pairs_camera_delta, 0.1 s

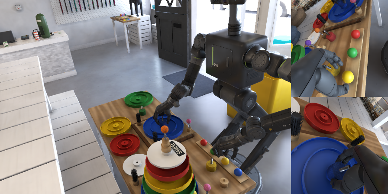R 104 149 1342, 10 88 47, -99 4 14, 37, tips 16 21 124, 24 73 125, 6 72 125, -10 43 56, -22 42 50. L 378 275 1055, 11 87 48, 89 13 -43, 47, tips 15 -16 124, 24 -77 126, 6 -78 125, -10 -40 66, -22 -39 60. Base. Camera 845, -10 -87 -48

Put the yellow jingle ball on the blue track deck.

R: position x=+0 y=-1 z=+0 rotation rx=-0.4 ry=-3.6 rz=-1.9 grip=+2 thumb thumb_x=+0 thumb_y=-1 thumb_z=+0 index index_x=+0 index_y=+2 index_z=+0 middle middle_x=+0 middle_y=+1 middle_z=+0 ring ring_x=+0 ring_y=+0 ring_z=+0 little little_x=+1 little_y=+0 little_z=+0 | L: position x=+0 y=+0 z=+0 rotation rx=-0.1 ry=+0.0 rz=-0.1 grip=+1 thumb thumb_x=+0 thumb_y=+0 thumb_z=+0 index index_x=+0 index_y=-1 index_z=+0 middle middle_x=+0 middle_y=+0 middle_z=+0 ring ring_x=+0 ring_y=+0 ring_z=+0 little little_x=+0 little_y=+0 little_z=+0 | base forward=+0 left=+0 turn_left=+0.0
